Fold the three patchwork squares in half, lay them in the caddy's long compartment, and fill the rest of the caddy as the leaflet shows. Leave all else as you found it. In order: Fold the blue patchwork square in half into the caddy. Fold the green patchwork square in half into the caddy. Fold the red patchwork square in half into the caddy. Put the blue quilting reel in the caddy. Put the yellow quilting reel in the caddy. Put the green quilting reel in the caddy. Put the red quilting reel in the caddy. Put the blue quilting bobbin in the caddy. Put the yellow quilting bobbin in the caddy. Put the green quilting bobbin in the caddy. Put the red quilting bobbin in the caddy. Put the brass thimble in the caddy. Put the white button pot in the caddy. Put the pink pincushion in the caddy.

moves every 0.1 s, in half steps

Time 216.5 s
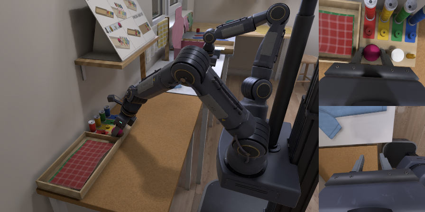C530 R561632556491600503595509470046e635547528 L450656462453587515530499595050e521559406

hold
hold
hold
hold
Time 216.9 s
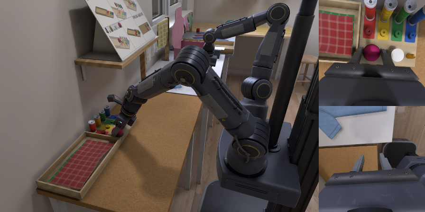C530 R561632556491600503595509470046e635547528 L450656462453587515530499595055e521559406

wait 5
L502500499
hold
hold
hold
L508488498
L513478495
L521464493
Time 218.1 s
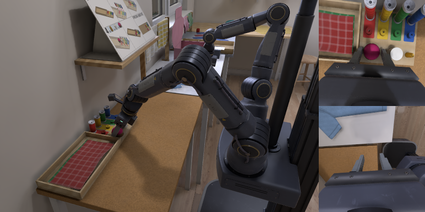C530 R561632556491600503595509470046e635547528 L451654462453587515530499595055e523558405

L526456490
L527452487501500502500
L527452483500500504500
L528458476503500510500
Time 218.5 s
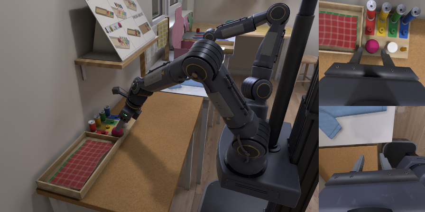C530 R561632556491600503595509470046e635547528 L457645459452586516530500595055e530553400

L528462469503500514518
L525468463505500518500
L525468463505502518537
L528468460505500518500
